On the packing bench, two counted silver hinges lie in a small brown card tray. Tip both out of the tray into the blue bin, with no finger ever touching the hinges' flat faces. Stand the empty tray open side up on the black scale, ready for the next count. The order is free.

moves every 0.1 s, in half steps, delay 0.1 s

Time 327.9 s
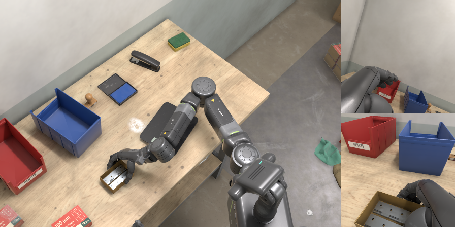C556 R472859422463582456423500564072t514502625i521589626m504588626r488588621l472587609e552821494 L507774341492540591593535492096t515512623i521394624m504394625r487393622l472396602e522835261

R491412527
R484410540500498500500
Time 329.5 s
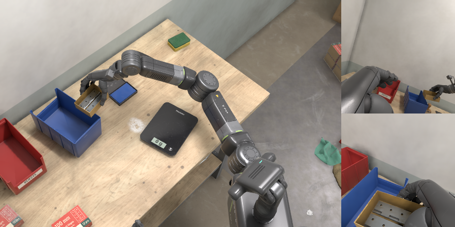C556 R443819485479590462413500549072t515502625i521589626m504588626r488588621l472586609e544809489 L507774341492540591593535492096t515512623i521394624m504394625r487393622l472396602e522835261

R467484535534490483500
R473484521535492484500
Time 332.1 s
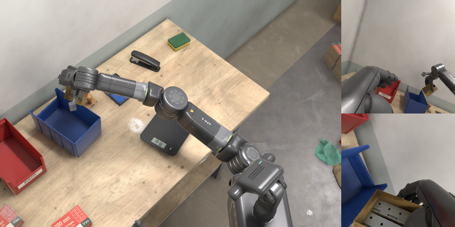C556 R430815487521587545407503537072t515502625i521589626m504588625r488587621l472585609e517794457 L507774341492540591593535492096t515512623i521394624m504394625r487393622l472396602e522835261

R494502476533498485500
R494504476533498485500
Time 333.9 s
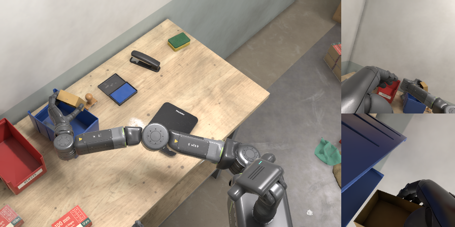C556 R425821475539514591408504539072t515502625i521589626m504588625r488587621l472585609e505808433 L507774340492540591593535492096t515512623i521394624m504394625r487393622l472396602e522835261

hold
R508496503495500503500e504486507
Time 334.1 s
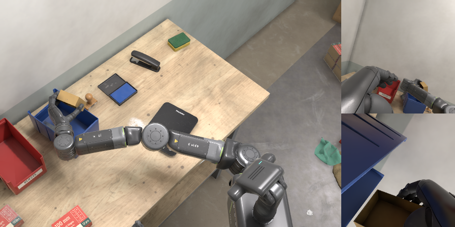C556 R425821474539514591408504539072t515502625i521589626m504588625r488587621l472585609e505808433 L507774340492540591593535492096t515512623i521394624m504394625r487393622l472396602e522835261

R514492502485500506500
R525488505476500510500
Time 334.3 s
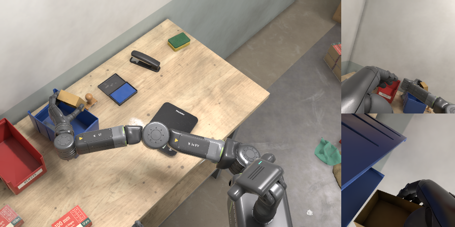C556 R426821475539519590408504539072t515502625i521589626m504588625r488587621l472585609e506805435 L507774340492540591593535492096t515512623i521394624m504394625r487393622l472396602e522835261

R534486505469500514500
R544486507464500514500
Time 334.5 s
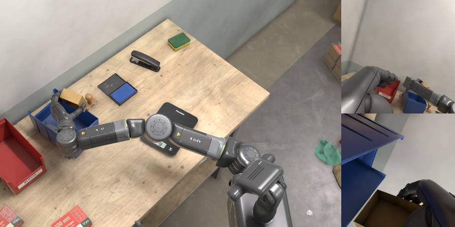C556 R429821475538531587408504538072t515502625i521589626m504588625r488587621l472585609e509801443 L507774340492540591593535492096t515512623i521394624m504394625r487393622l472396602e522835261

R551486507464502514500
R558488508464502514500
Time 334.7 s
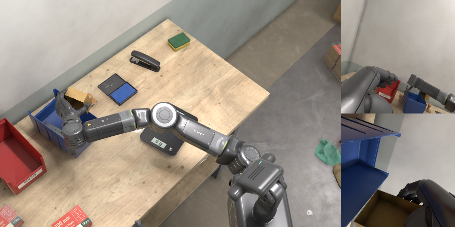C556 R434820476536544583408504538072t515502625i521589626m504588625r488587621l472585609e513797451 L507774340492540591593535492096t515512623i521394624m504394625r487393622l472396602e522835261

R563490508464502514500
R569492507464502517500e557484581
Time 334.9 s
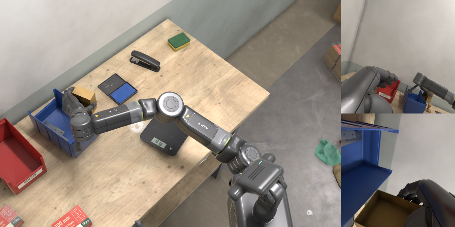C556 R440819476533556576407504538072t515502625i521589626m504588625r488587621l472585609e519795460 L507774340492540591593535492096t515512623i521394624m504394625r487393622l472396602e522835261

R573494510464504517500
R577496510463504515500
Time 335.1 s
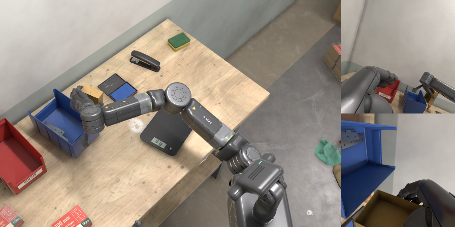C556 R447819477530567568407503538072t515502625i521589626m504588625r488587621l472585609e526794469 L507774340492540591593535492096t515512623i521394624m504394625r487393622l472396602e522835261

R580500510464504514500t498508500m499496499r501499500l501500500
R580502510464504514500
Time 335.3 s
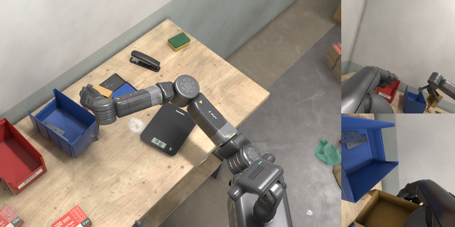C556 R455820477526577558408503538071t515502625i521589626m504588625r488587621l472585609e533795477 L507774341492540591593535492096t515512623i521394624m504394625r487393622l472396602e521835261

R582504511464506514500
R587506511463506515500
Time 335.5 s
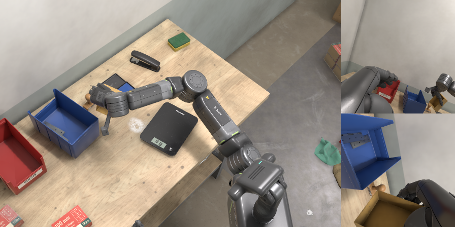C556 R464821478523585547408503540071t514502625i521589626m503588625r488587621l473586609e541798484 L507774341492540591593535492096t515512623i521394624m504394625r487393622l472396602e522835261

R587508511465504516500e586532557
R587512511465504516500e592536551
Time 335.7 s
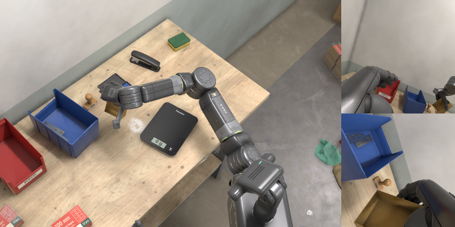C556 R473822479518592536409502540071t514502625i521589626m503588625r488587621l473586609e550802491 L507774341492540591593535492096t515512623i521394624m504394625r487393622l472396602e522835261

R587516511464504517500t501508501e598542546
R587520511464504517500
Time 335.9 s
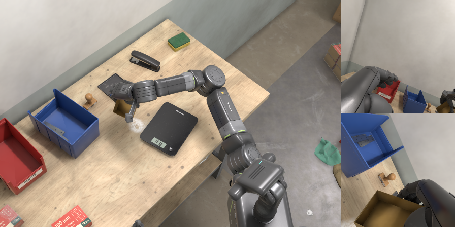C556 R481824480513596523409502541071t514502625i521589626m503588625r488587621l473586609e561807496 L507774341492540591593535492096t515512623i521394624m504394625r487393622l472396602e522835261

R584520510465506516500
R582524511465506516500
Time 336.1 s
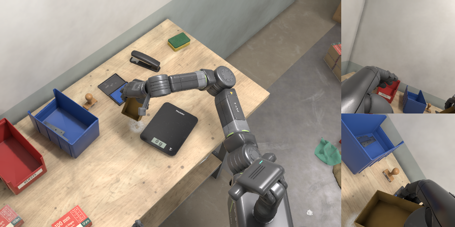C556 R490827481507599510410502543072t515502625i521589626m503588625r488587621l473586609e572813499 L507774341492540591593535492096t515512623i521394624m504394625r487393622l472396602e522835261

R580526510466504517500
R579528509466504517500
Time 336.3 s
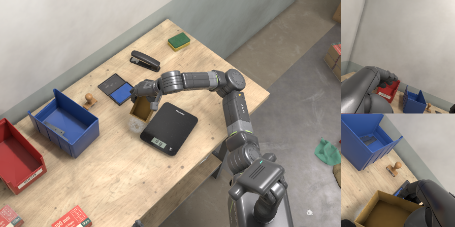C556 R496829481502600501410501544072t515502625i521589626m503588625r488587621l473585609e577816500 L507774341492540591593535492096t515512623i521394624m504394625r487393622l472396602e522835261

R576532508466504517500
R572536508466504517500e608578478
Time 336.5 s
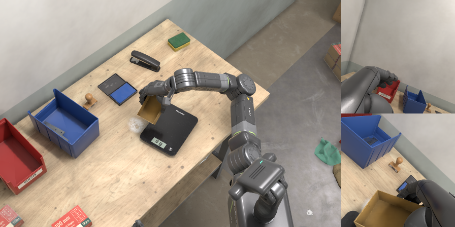C556 R506834482493599486411501545072t515502625i521589626m503588625r488587621l473585609e595826500 L507774341492540591593535492096t515512623i521394624m504394625r487393622l472396602e522835261

R565542509466502517500e600582466
R558546508466502517500e592580457
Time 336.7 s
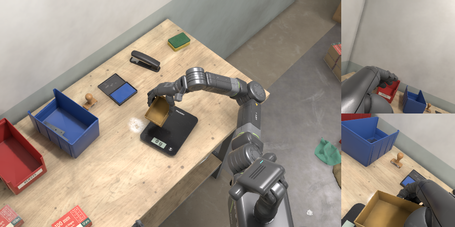C556 R512837483488597477411500546072t515502625i521589626m503588625r488587621l473585609e601831498 L507774341492540591593535492096t515512623i521394624m504394625r487393622l472396602e522835261

R554550508467502519500e585578447
R548552506471502517500
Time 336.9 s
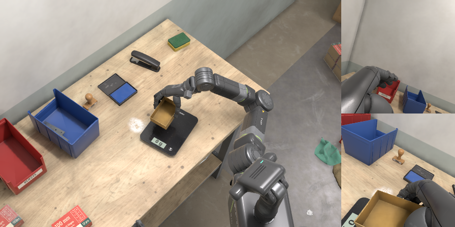C556 R519843483480590462412500547072t515502625i521589626m503588625r488587621l473585609e616844491 L507774341492540591593535492096t515512623i521394624m504394625r487393622l472396602e522835261

R539554505477502512500
R526552502486500507500
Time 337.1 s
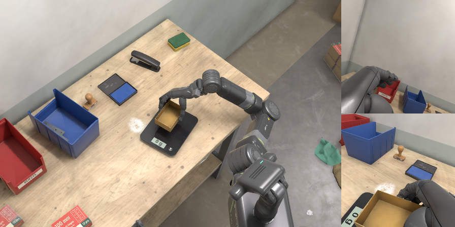C556 R523849484475585455412499547072t515502625i521589626m503588625r488587621l473585609e622850485 L507774341492540591593535492096t515512623i521394624m504394625r487393622l472396602e522835261

R514546502e523530470
R504532500
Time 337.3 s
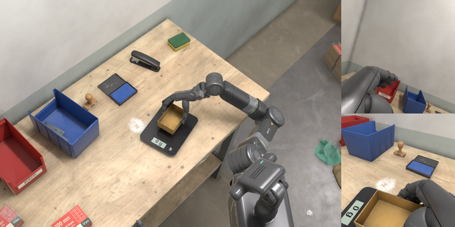C556 R525854484474584452412499547072t515502625i521589626m503588625r488587621l473585609e625853481 L507774341492540591593535492096t515512623i521394624m504394625r487393622l472396602e522835261

R499514498m501497500r499499500l499499500
hold
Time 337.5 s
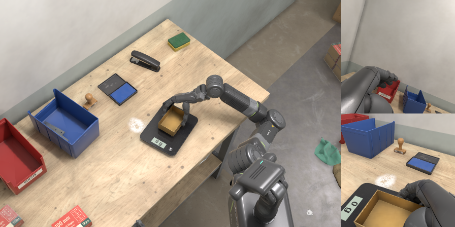C556 R525856484474584452412499547072t515502625i521589626m503588625r488587621l473585609e626854481 L507774341492540591593535492096t515512623i521394624m504394625r487393622l472396602e522835261

hold
hold
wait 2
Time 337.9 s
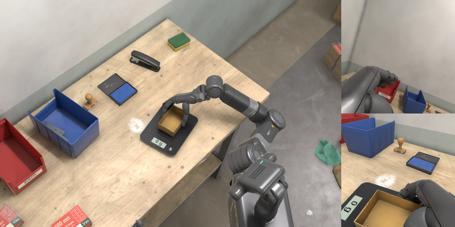C556 R525856484474584453412499547072t515502625i521589626m504588625r488587621l472585609e626854481 L507774341492540591593535492096t515512623i521394624m504394625r487393622l472396602e522835261

R497498499l501500500
R496498500
hold
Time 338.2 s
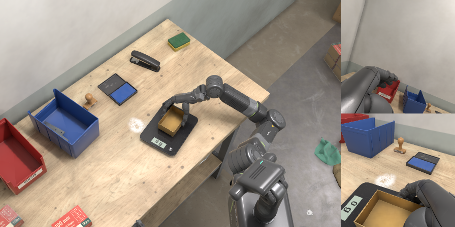C556 R524856484474584453412499547072t515502625i521589626m504588625r488587621l473585609e626854481 L507774341492540591593535492096t515512623i521394624m504394625r487393622l472396602e522835261

hold
hold
R499502498
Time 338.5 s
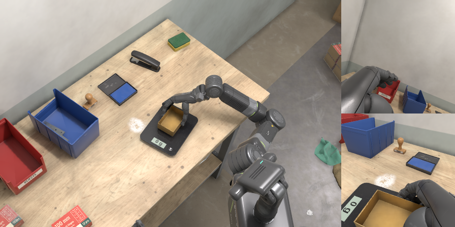C556 R524856484474584453412499547072t515502625i521589626m504588625r488587621l473585609e626854481 L507774341492540591593535492096t515512623i521394624m504394625r487393622l472396602e522835261

R499506498
R499508498
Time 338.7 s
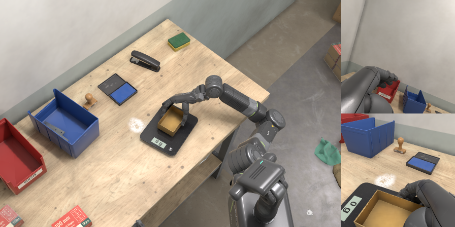C556 R524857484474584453412499547072t515502625i521589626m504588625r488587621l473585609e626854481 L507774341492540591593535492096t515512623i521394624m504394625r487393622l472396602e522835261

R499510498
R499510498
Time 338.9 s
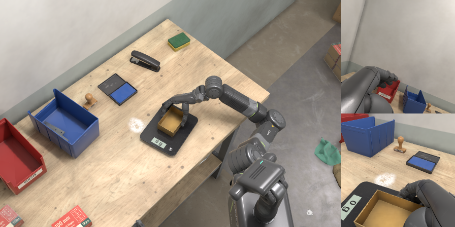C556 R524858484474584453412499547072t515502625i521589626m504588625r488587621l473585609e626854480 L507774341492540591593535492096t515512623i521394624m504394625r487393622l472396602e522835261

R501510497
R499496498
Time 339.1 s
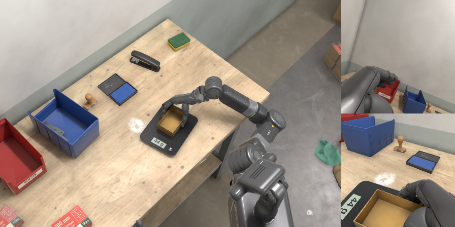C556 R524859484473584453412499547072t516502625i521589626m504588625r488587621l473585609e627855480 L507774341492540591593535492096t515512623i521394624m504394625r487393622l472396602e522835261

hold
hold
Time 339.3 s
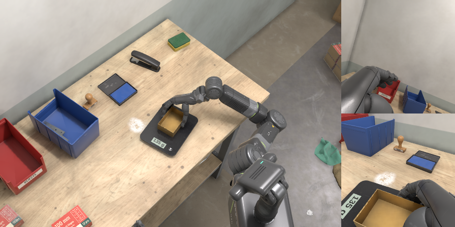C556 R524858484474584453412499547072t516502625i521589626m504588625r487587621l473585609e627854480 L507774341492540591593535492096t515512623i521394624m504394625r487393622l472396602e522835261

Rt498508500l499500501
hold
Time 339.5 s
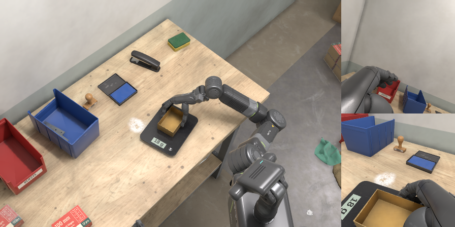C556 R524858484474584453412499547072t515502625i521589626m504588625r487587621l473586609e626854480 L507774341492540591593535492096t515512623i521394624m504394625r487393622l472396602e522835261

hold
Rt500504500i500498500m500498500
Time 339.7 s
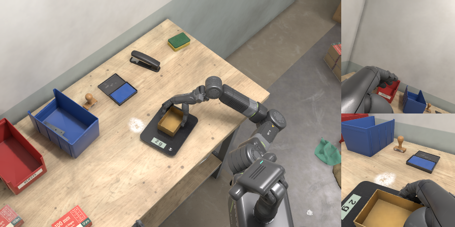C556 R524858484474584453412499547072t515502625i521589626m504588625r487587621l472586609e626854480 L507774341492540591593535492096t515512623i521394624m504394625r487393622l472396602e522835261

Rt501500500i500501500m500500501r500499500l501500499
Rt501499500m500501500r500501500l501501499
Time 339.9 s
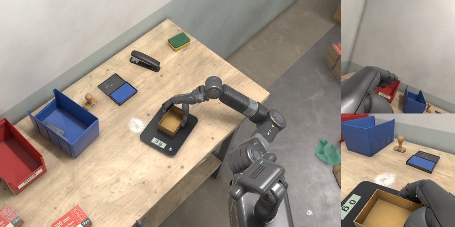C556 R524858484474584453412499547073t515501625i521589626m504588625r487587621l472586609e626854480 L507774341492540591593535492096t515512623i521394624m504394625r487393622l472396602e522835261

Rt500499501i500502500m500502500r500502500l501502500
Rt500498500i500503500m500503499r500503500l500503500
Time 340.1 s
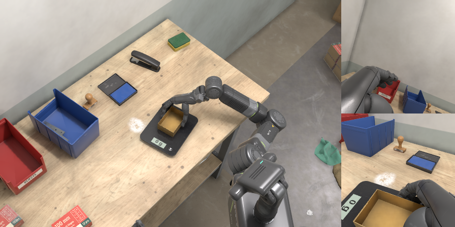C556 R524858484474584453412499547075t516500625i521590626m504589625r487588621l473587609e626854480 L507774341492540591593535492096t515512623i521394624m504394625r487393622l472396602e522835261

Rt500498501i500503500m500503500r500504500l500503500
Rt500498500i500503500l501500500
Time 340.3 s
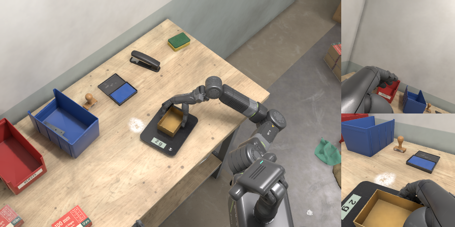C556 R524858484474584453412499547078t516499625i521593626m504591625r487590621l473589609e626854480 L507774341492540591593535492096t515512623i521394624m504394625r487393622l472396602e522835261

Ri500504500m500505500r500505500l500504499
R501490497t500495499i500507500m500509500r500509500l499510496
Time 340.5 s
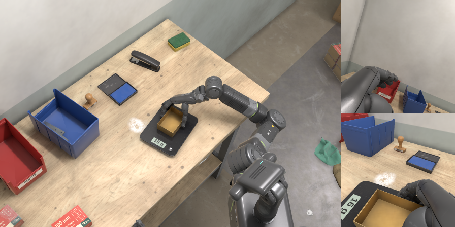C556 R524858484474584453412499547081t516498625i521594626m504593625r487592621l474590609e626854480 L507774341492540591593535492096t515512623i521394624m504394625r487393622l472396602e522835261

R502474499t500491498i500511499m500513500r500515500l499512495
R504456500m500510500
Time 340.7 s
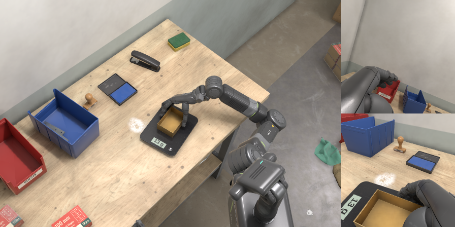C556 R525856484474584453412499547092t515493624i521601625m504601625r487600622l473598606e626853481 L507774341492540591593535492096t515512623i521394624m504394625r487393622l472396602e522835261

R512444501i500505499m500506500r500506500l499506497e489484514
R521434501e487488514
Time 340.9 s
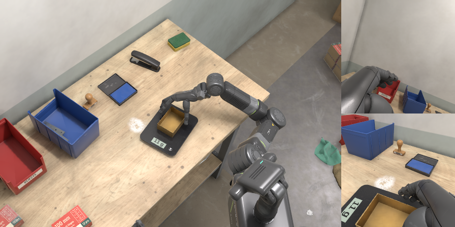C556 R526850485474584453412499547096t516489623i521606624m504606625r487607622l472602604e625851482 L507774341492540591593535492096t515512623i521394624m504394625r487393622l472396602e522835261

R530426502t500499500e489486513
R538426503t500499500e490484512
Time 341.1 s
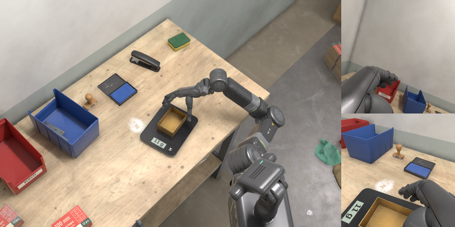C556 R529843485474584453412499547096t515488623i521605624m504606625r487607622l472604603e624850484 L507774341492540591593535492096t515512623i521394624m504394625r487393622l472396602e522835261

R542434503
R541444501
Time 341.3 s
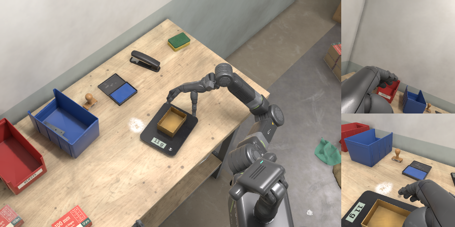C556 R532837486474584453412499547096t515488623i521605624m504606625r487607622l472604602e624849484 L507774341492540591593535492096t515512623i521394624m504394625r487393622l472396602e522835261

R537454501
R525470501
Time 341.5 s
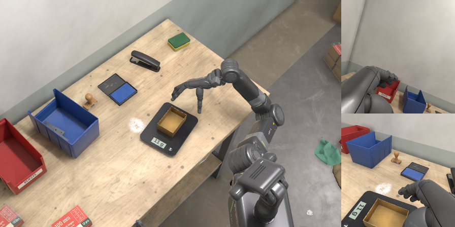C556 R537832486473584453412499547096t515488623i521605624m504606625r487607622l472604602e624848485 L507774341492540591593535492096t515512623i521394624m504394625r487393622l472396602e522835261

R511486499
hold
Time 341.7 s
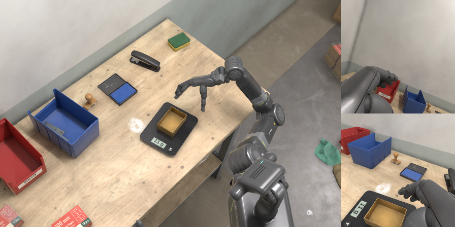C556 R539829486474584453412499547096t515488623i521605624m504606625r487607622l472604602e624847485 L507774341492540591593535492096t515512623i521394624m504394625r487393622l472396602e522835261

hold
hold
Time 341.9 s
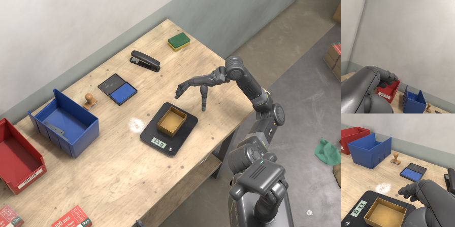C556 R539829486474584453412499547096t515488623i521605624m504606625r487607622l472604602e624847485 L507774341492540591593535492096t515512623i521394624m504394625r487393622l472396602e522835261

hold
hold
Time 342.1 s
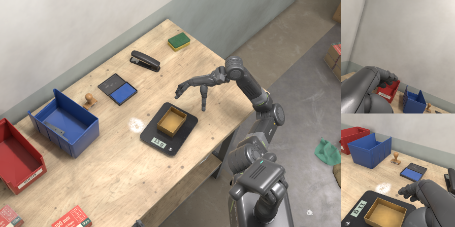C556 R539829486474584453412499547096t515488623i521605624m504606625r487607622l472604602e624847485 L507774341492540591593535492096t515512623i521394624m504394625r487393622l472396602e522835261

hold
hold
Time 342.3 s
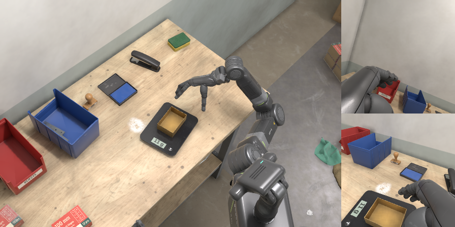C556 R539829486474584453412499547096t515488623i521605624m504606625r487607622l472604602e624847485 L507774341492540591593535492096t515512623i521394624m504394625r487393622l472396602e522835261

hold
hold
